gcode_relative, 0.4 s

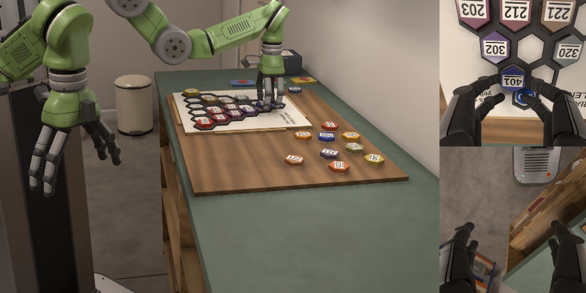R 392 -237 147, 0 0 -100, 0 100 0, 126, tips 18 -74 147, 18 74 147, -18 74 147, -18 -74 147. L 310 544 46, 0 0 -100, -74 68 0, 39, tips 18 27 146, 18 -28 147, -18 -22 145, -18 23 145. Base. Camera 1070 -756 554, -54 74 -40, 81 59 2

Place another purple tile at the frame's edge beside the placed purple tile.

T2 G91 G1 X-0.1 Y-0.7 Z-1.9 A0.0 B0.0 C0.0 S45.5
T2 M100 (thumb) 0.0 5.2 0.2
T2 M100 (index) 0.0 -5.3 0.2
T2 M100 (middle) 0.0 -2.5 0.0
T2 M100 (ring) 0.0 3.4 0.1
